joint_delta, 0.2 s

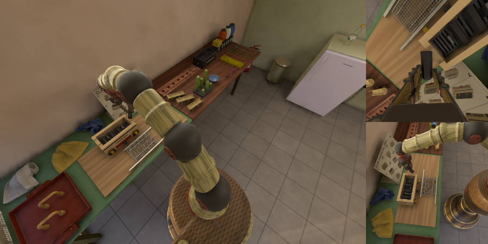R joints -4 42 20 61 -13 58 -138, 774 -1 176, 1 -19 -98, 51 84 -16, 29. Torso joints 252. Base. Camera 36 145 953, 43 -38 -82, -66 -76 1

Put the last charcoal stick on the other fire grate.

R477500499503487503433494 B500500500
